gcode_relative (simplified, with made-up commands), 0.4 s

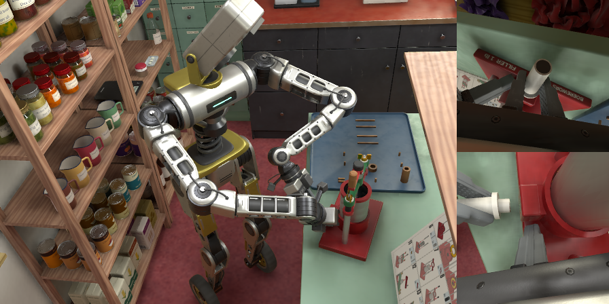R 507 86 918, -7 57 -82, 81 51 29, 0. L 434 95 921, 66 13 -74, -44 87 -24, 21. Base. Camera 1108 -613 2031, -65 39 -65, 60 79 -11

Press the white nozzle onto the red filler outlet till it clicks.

T1 G91 G1 X0.0 Y0.0 Z0.0 A0.0 B0.0 C0.0 S0.3
T2 G91 G1 X13.7 Y7.5 Z0.5 A0.0 B-0.1 C0.2 S10.7
